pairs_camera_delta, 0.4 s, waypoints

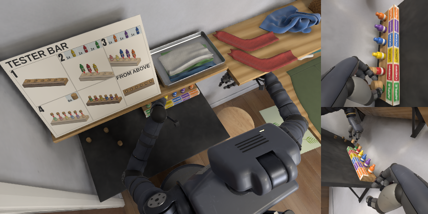R 360 -120 1177, -51 45 73, -86 -33 -39, 10, tips 15 29 124, 15 65 125, 6 43 74, -10 40 66, -21 39 60. L -27 1 1094, -38 24 89, -41 82 -40, 7, tips 16 -32 124, 15 -64 125, 7 -43 66, -10 -42 59, -21 -41 54. Base. Camera 1085, 0 -43 -90

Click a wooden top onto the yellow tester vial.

R: position x=+0 y=+0 z=+0 thumb thumb_x=+0 thumb_y=+1 thumb_z=+0 index index_x=+0 index_y=-1 index_z=+0 middle middle_x=+0 middle_y=+0 middle_z=-1 little little_x=+0 little_y=+0 little_z=+0 | L: position x=+52 y=-35 z=+10 rotation rx=+0.0 ry=+0.7 rz=+1.2 grip=-7 thumb thumb_x=+1 thumb_y=-5 thumb_z=-1 index index_x=+1 index_y=+5 index_z=-1 middle middle_x=+0 middle_y=+0 middle_z=+0 ring ring_x=+0 ring_y=+0 ring_z=+0 little little_x=+0 little_y=+0 little_z=+0 | base forward=+0 left=+0 turn_left=+0.0
